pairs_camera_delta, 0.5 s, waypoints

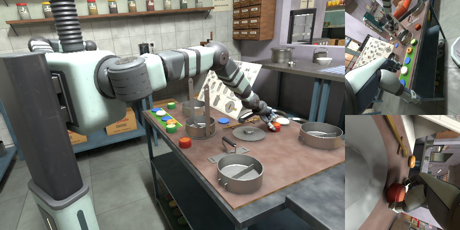R 460 48 997, 63 77 6, 38 -38 84, 32, tips 13 8 105, 13 68 105, 5 36 57, -8 34 51. L -282 -144 1204, 10 92 37, -96 -1 28, 81, tips 13 10 103, 18 -89 104, 3 -89 105, -11 -90 102. Base. Camera 1268, -9 -92 -37

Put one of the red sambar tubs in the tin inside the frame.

R: position x=-2 y=-15 z=-6 grip=-15 thumb thumb_x=+1 thumb_y=+19 thumb_z=-2 index index_x=+1 index_y=-18 index_z=-3 middle middle_x=+1 middle_y=+1 middle_z=-4 ring ring_x=+0 ring_y=+1 ring_z=-4 | L: position x=+0 y=+0 z=+0 | base forward=+0 left=+0 turn_left=+0.0
